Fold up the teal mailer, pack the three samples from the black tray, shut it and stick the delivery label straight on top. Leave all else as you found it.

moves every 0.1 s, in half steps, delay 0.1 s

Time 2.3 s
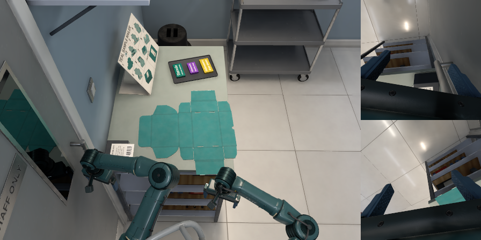C556 R537813361501600500407501537110e598773320 L416813382500600501407500536110e484742355

hold
R500506500 L500506500
R500518500e500518500 L500518500e500518500
R500534500e500536500 L500534500e500536500
R500548500e500546500 L500548500e500546500
R500554500e500548500 L500554500e500548503
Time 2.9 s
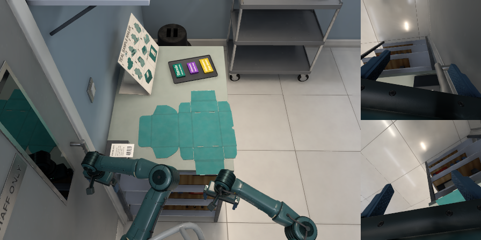C556 R537820361501600500407501536110e598780320 L416820382500600501407500536110e484748356

R500548500e500546500 L500548500e500546503
R500540500e500540500 L500540500e500540500
R500536500e500538500 L500536500e499538498
R500530500e498536501 L500530500e500536497
R500516500 L500514500e500522497
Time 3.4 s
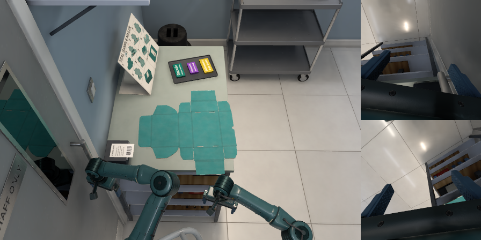C556 R537832361501600500407501537110e598792320 L416832382500600501407500536110e484760356

hold
hold
hold
hold
R500500500
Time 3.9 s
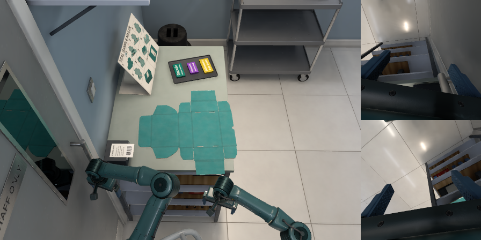C556 R537832361501600500407501536110e598792320 L416832382500600501407500536110e484760355

B500499501
B501498502
B502496503
B503494504
B503493505
B503491507
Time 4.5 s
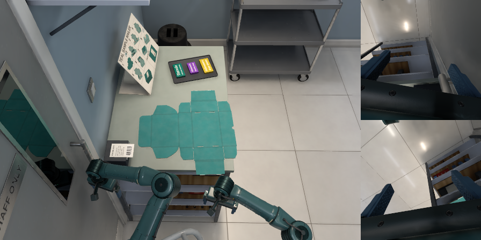C556 R539832361501600500407501536110e600792322 L417832381500600501406500535110e486760355

B504489508
B506488510
B506487511
B507485512
B507483513
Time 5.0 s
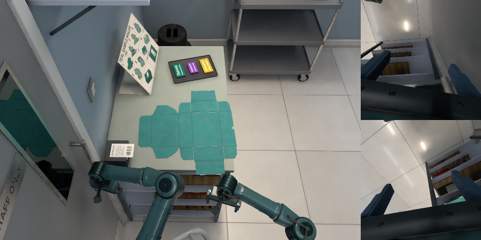C556 R542832363501600500405501532110e605792326 L419832378500600501405500532110e490760355

B508481514
B509480515
B509479516
B510477517
B511475519
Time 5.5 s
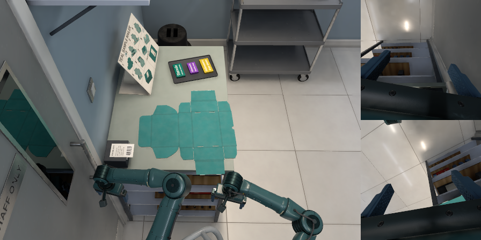C556 R547832366501600500404501527110e612792331 L424832375500600501404500527110e495760355

B511475520
B512474521
B512472522
B513471522
B513470523
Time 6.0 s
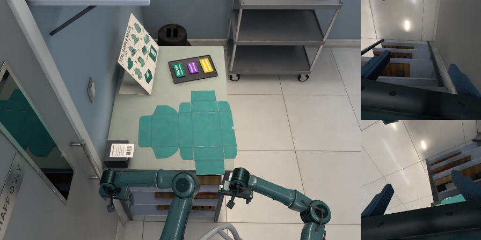C556 R556832370501600500402501519110e624792343 L432832369500600501402500519110e505760356

B514468525
B515467526
B515466526
B515466526
B516465527
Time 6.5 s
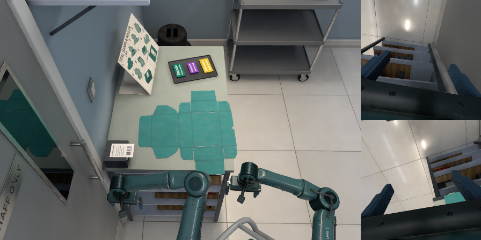C556 R564832377501600500400501510110e635792356 L442832363500600501400500509110e516760357

B517464528
B517463529
B517462529
B517462529
B517462530
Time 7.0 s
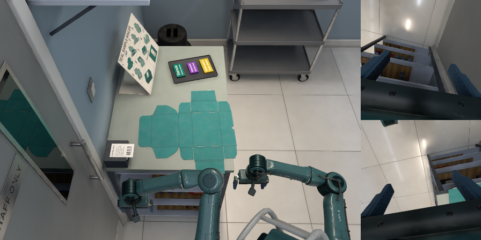C556 R573832384501600500400501500110e644792369 L452832359500600501400500500110e525760360

B517462530
B518461531
B518460531
B519459532
B519459532
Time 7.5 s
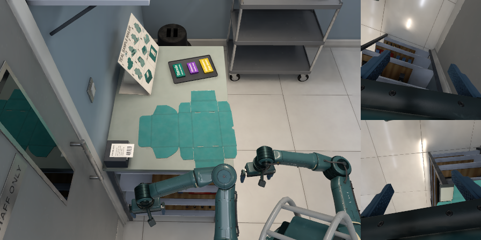C556 R581832394501600500401501488110e654792387 L464832355500600501401500488110e537760364

B518460531
B518459531
B518459532
B519459532
B519460531
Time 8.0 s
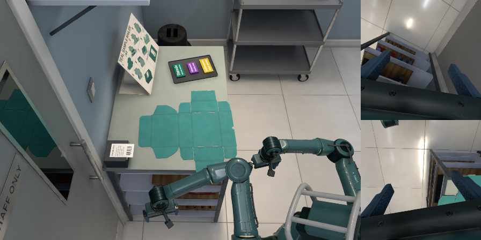C556 R590832406501600500403501475110e664792411 L480832352499600501403500475110e552760371

B518460531
B518461531
B518460531
B518461531
B517461530
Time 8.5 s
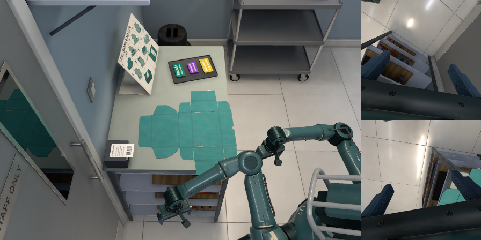C556 R596832417501600500406501465110e668792427 L491832351499600501406500465110e560760377

B517462530
B517462529
B517463528
B516464528
B516465528
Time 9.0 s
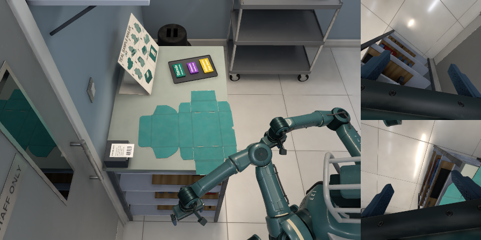C556 R601832430501600500411501454110e672792451 L506832352499600500411500454110e571760387

B516466527
B515466526
B515467526
B514468525
B514469524
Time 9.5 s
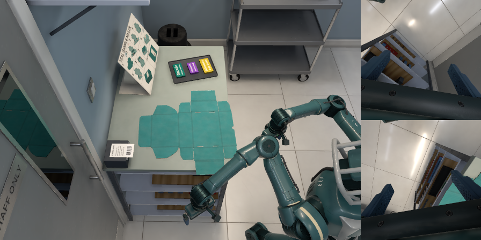C556 R604832440501600501416501446110e672792465 L516832353499600500416500446110e577760394

B513470523
B512472522
B512473521
B512474520
B511475519
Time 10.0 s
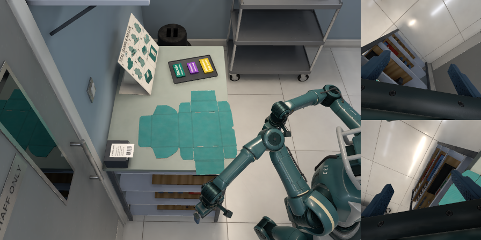C556 R606832450501600501421501438110e672792483 L526832356499600500421500438110e584760402

B510477518
B509478517
B509480516
B508481514
B508483513
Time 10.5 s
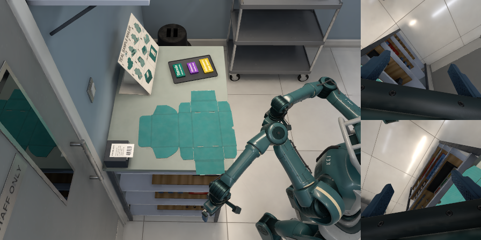C556 R607832458501600501425501433110e670792494 L533832358499600500426499433110e588760408

B507484512
B506486511
B505487510
B505489509
B504491507
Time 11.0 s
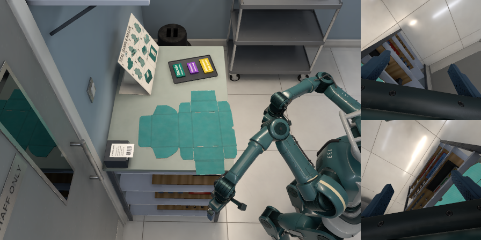C556 R607832462501600501428501430110e669792502 L538832360499600500429500430110e590760412

B503492506
B503493505
B502495503
B501498502
hold
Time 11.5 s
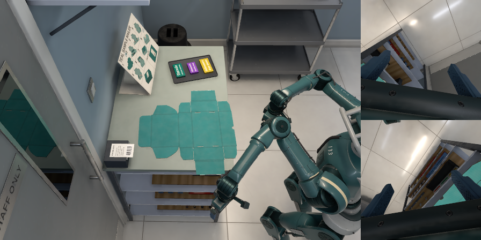C556 R607832465501600501430501429110e668792504 L540832361499600500430499429110e591760414

B502498503
B506494508
B511490514
B516486520
B520482525
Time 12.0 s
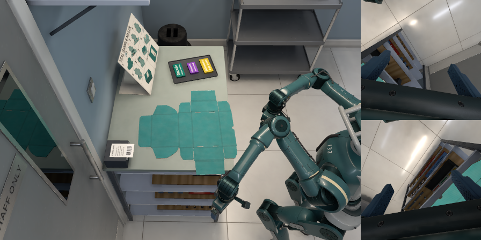C556 R605832466500600501431501427110e666792507 L541832361499600500431500427110e590760415

B524478530
B527476534
B531473539
B534471543
B536469546
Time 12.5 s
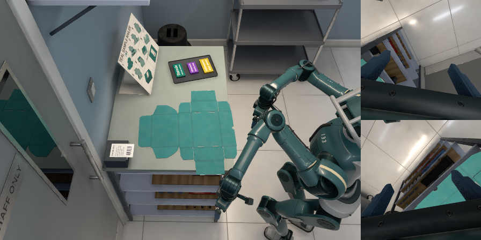C556 R594832476500600501442501419110e645792526 L544832363499600500442500419110e585760424

B538467549
B541465551
B542464552
B543464553
B542464553
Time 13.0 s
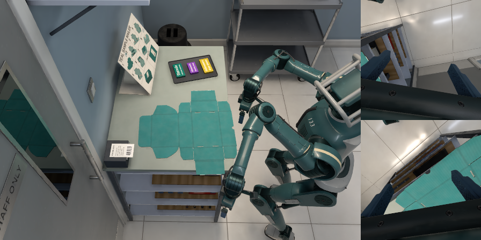C556 R575832486500600501458501409110e616792546 L548832366499600500458500409110e577760433

B542464553
B542464553
B540466550
B538468547
B536470545
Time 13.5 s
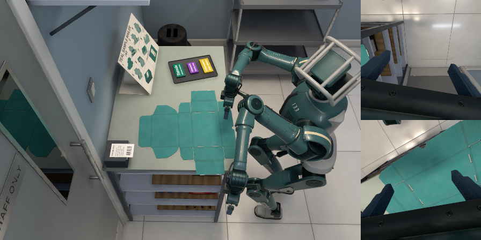C556 R555832493500600501477501403110e583792559 L551832369499600500477500403110e566760441

B533472542
B529474538
B526477533
B522480528
B518483524
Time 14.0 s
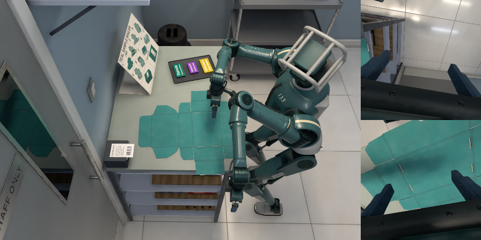C556 R539832495500600501491501400110e559792564 L553832372499600500491500400110e558760445

B514487518
B510492512
B505496506
hold
hold
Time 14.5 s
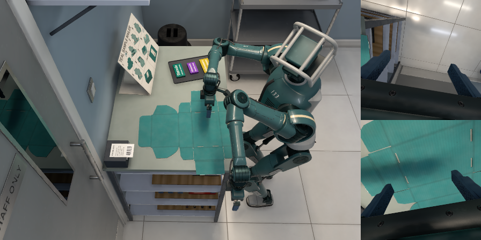C556 R533832495500600501496501400110e552792565 L553832373499600500496500400110e556760446

hold
hold
R501510507500500500484 L549490459481502479488
R503520513500498500469 L598476418461506457476
R504524515 L612462407455510449500
